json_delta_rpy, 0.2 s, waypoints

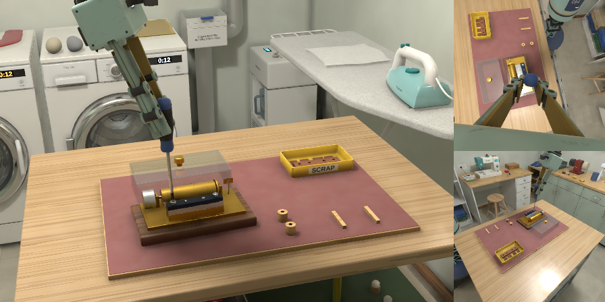R 678 -470 247, -32 12 -94, 29 96 3, 31. Camera 755 580 652, -17 -90 -41, -98 20 -3

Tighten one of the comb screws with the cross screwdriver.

{"arm": {"position": {"x": 0.0, "y": 3.0, "z": 2.0}, "rotation": {"roll": 0.0, "pitch": 0.0, "yaw": 14.5}, "grip": 0.00}}
